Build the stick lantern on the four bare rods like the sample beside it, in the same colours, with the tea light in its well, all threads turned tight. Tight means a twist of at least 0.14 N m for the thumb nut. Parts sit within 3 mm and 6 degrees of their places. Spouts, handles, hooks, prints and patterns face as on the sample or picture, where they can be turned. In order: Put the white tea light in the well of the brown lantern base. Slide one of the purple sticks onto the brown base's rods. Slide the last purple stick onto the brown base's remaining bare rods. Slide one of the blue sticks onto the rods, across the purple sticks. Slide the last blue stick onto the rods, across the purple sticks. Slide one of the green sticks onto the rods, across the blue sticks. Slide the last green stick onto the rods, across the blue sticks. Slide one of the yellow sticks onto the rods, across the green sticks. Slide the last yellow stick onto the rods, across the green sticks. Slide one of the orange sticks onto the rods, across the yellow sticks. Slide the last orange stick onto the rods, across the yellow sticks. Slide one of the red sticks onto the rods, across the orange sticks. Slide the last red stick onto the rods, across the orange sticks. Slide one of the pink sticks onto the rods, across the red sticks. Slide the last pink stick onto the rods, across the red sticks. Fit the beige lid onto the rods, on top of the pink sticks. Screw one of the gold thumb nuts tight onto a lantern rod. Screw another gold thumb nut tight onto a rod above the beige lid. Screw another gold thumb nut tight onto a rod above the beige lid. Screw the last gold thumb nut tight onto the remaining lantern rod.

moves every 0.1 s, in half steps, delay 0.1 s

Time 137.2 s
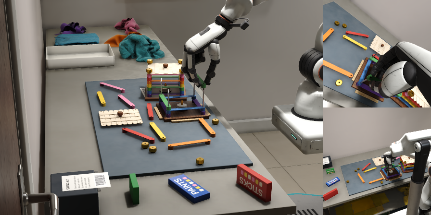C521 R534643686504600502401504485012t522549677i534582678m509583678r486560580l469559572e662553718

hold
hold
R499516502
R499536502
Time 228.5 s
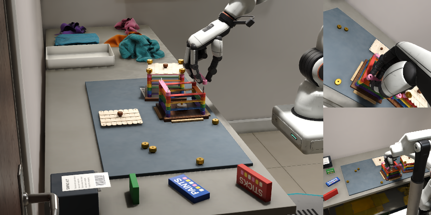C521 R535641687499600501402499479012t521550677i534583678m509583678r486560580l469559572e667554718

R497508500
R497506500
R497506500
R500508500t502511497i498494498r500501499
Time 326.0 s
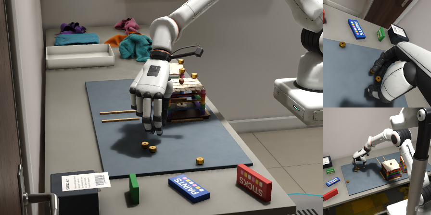C521 R497661623502600502468502405039t521537677i534596678m509596678r486557594l469556585e586547691

R486524465498492503500
R493510485
hold
hold
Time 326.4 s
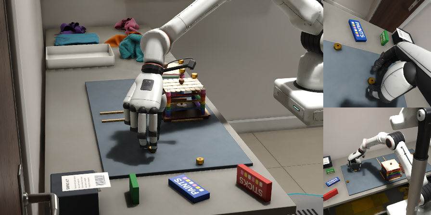C521 R494666613501600501474502403039t521537677i534597678m509596678r486557594l469556585e580554685

hold
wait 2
R500496503
hold
R502496504
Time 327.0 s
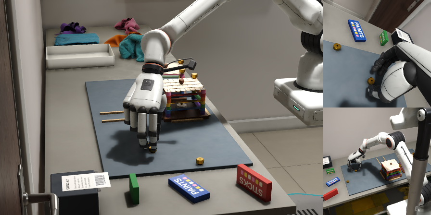C521 R493666613500600500474501403039t521537677i534597678m509596678r486557594l469556585e580554686

hold
hold
hold
R500512503t500505500i500495500m500496500
R500524503
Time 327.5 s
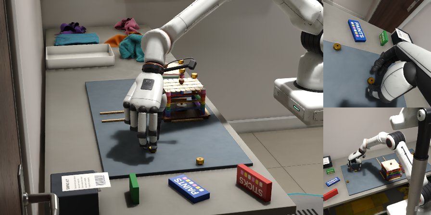C521 R494666613500600500474500403039t521537677i534597678m509596678r486557594l469556585e581554686

R502528501t500505500i500495500m500496500
R502518501t500504500i500495500m500495500
Rt500504500i500495500
Ri500495500m500495500
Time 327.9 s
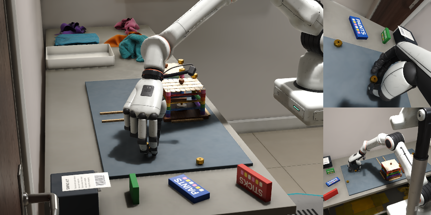C521 R493671613500600501474501403027t522542677i534591678m509591678r486557594l469556585e579556685

Rt500504500i500494500m500495500
Rt500504500i500494500m500495500
R502494501t500504500i500494500m500495500
R502488504t499500500i500493500m500495500
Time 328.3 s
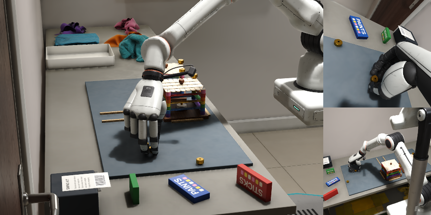C521 R493671613500600500474500403017t522546677i534584678m509585678r486557594l469556585e579556685

R503478510500496500500i499499499m500495500
R505468521498492499500t500502499i499497499m500499500
R509454546498482499500t501511497i499496498m500499498r500500499l501500499
R513444574500470500500t502518495i499492498m499496497r500500496l501500496
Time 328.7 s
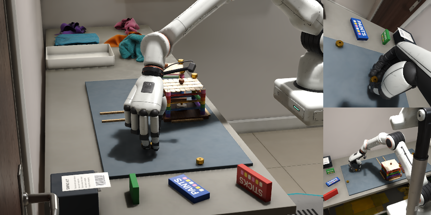C521 R494668615500600500477500403015t521545677i534581678m509581678r486557594l469556585e580554687

R518440597500460500500t502519495i498490497m499493497
R522444613501454498500t502519494i498489496m499492496r500500496l501501496
R521446617502452497500r500500496l501501496
R522446620501452496500i497489496m500492496r500500496
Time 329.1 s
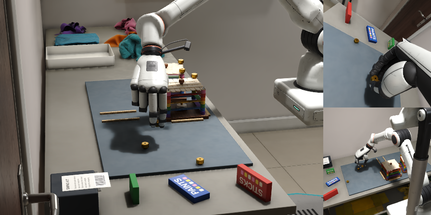C521 R498656634498600500504500400011t521549676i534581679m508581678r486557589l470556581e582549696

R521446617501452496500r500501496l500501497
R523448618504450495500r499501496l500501497
R520452611504454495500
R519458600504458495500r499501496l500501497
